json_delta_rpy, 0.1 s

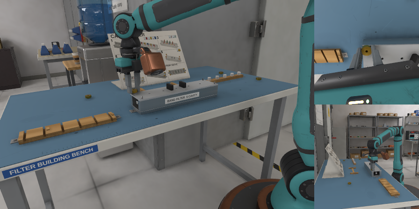R 346 538 73, 0 0 -100, 53 -85 0, 25. Camera -412 554 295, 93 -13 -36, -15 -99 -4

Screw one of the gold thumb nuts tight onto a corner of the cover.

{"arm": {"rotation": {"roll": 0.0, "pitch": 0.0, "yaw": -10.8}, "grip": 0.00}}
